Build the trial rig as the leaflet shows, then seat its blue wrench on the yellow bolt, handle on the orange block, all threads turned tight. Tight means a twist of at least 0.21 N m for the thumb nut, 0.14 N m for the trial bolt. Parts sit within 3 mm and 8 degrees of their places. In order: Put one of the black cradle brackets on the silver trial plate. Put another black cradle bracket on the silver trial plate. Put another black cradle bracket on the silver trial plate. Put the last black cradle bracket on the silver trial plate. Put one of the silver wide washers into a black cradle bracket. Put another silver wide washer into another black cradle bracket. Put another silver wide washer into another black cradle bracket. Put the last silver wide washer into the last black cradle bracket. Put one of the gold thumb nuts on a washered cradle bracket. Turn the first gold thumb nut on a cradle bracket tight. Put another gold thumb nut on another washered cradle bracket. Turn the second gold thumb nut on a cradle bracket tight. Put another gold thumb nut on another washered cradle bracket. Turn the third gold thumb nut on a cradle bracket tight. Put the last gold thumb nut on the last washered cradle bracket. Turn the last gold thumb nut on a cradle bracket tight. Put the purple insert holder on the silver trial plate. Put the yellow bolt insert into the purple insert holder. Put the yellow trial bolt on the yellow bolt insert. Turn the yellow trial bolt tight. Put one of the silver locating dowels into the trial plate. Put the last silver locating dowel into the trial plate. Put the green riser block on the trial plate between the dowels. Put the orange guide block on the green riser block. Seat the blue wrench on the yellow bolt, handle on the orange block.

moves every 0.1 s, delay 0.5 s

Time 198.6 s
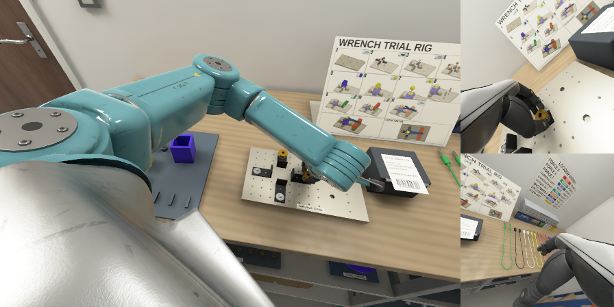C550 R638544255500600501577500564096t515488623i521606624m504606625e603501167 L555619332501600505475505403019t515470624i524437625m506436625e487556346 E550550

L500502499499543500500
L500501499499536500500e503474501
L500501499499528500500
L500501499500522499500e510485499
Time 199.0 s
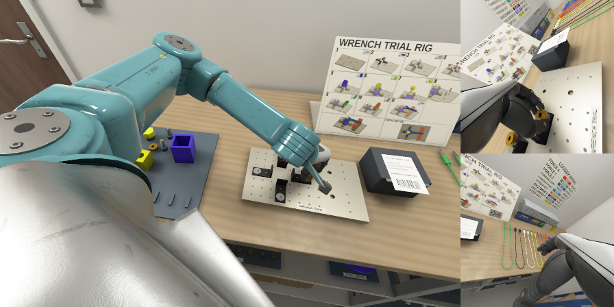C550 R638544255500600501577500564096t515488623i521606624m504606625e603501167 L555619332504600503412505453019t516471624i524437625m506436625e467548351 E550550

L500501499500518499500e503499500
L500501499500516500500
L500501499500518501500
L500501499500522500500
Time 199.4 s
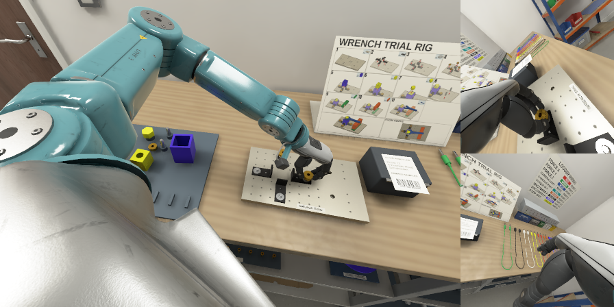C550 R638543255500600501577500564096t515488623i521606624m504606625e603501167 L554618332504600500401504510019t516471624i524437625m506436625e467537352 E550550

L500501499499529500500
L500501499499536500500
L500501499499545500500
L500501499500552500500e544516489
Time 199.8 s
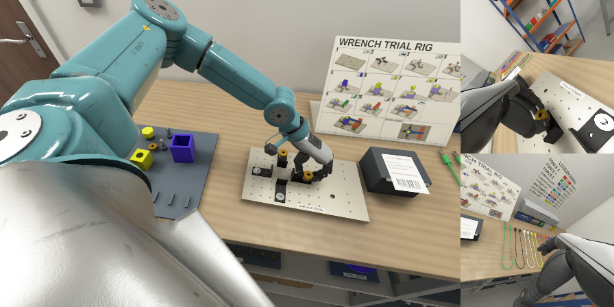C550 R638543255500600501577500564096t515488623i521606624m504606625e603501167 L554618332505600499406505535019t516471624i524437625m506437625e468538352 E550550

L500501499500556500500t501478492
L500502499500559500500e562507477
L500502499499560501500
L500501498500557501500e560500467
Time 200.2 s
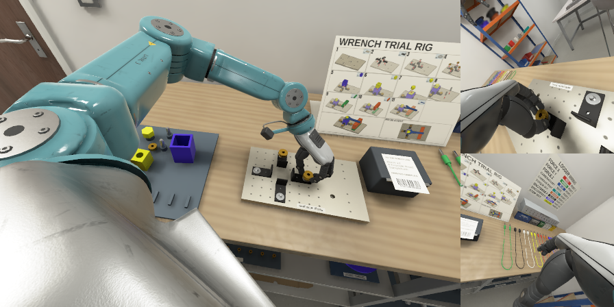C550 R638543255500600501577500564096t515488623i521606624m504606625e603501167 L554618332503600497431505572019t516470624i524437625m506437625e474548350 E550550

L500501498500547501500
L500501498501535501500
L499501499501519501500
L499501499500507500500
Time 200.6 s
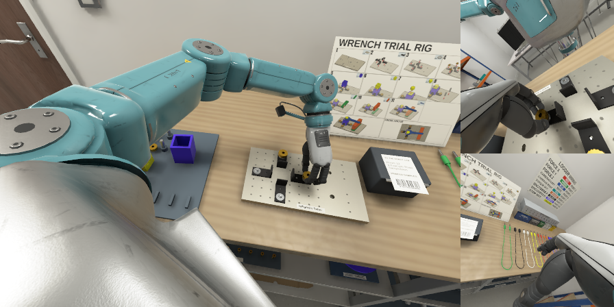C550 R638544255500600501577500564096t515488623i521606624m504606625e603501167 L555619332501600495506505600019t515471624i524437625m506437625e498552341 E550550

hold
hold
L499501499500502501500t501482495i498508498m500506498
L500501499500503501500t500494498i499503499m500502499
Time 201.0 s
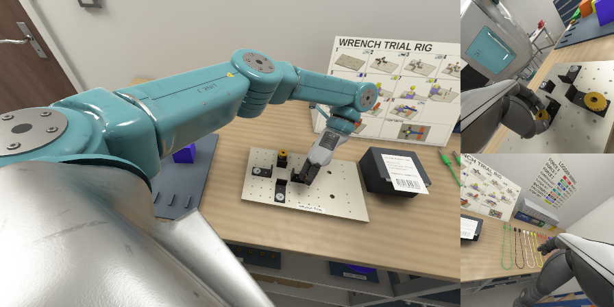C550 R638544255500600501577500564096t515488623i521606624m504606625e603501167 L555619332497600496562505578019t515471624i524437625m506437625e511552332 E550550

L500501499500503500500t500501500i500499500m500499500
L499501499500501500500t500501500m500499500
L499498499501490501500t500501500i500498500m500498500
L500496499501477501500t500501500i500497500m500497500e484495514
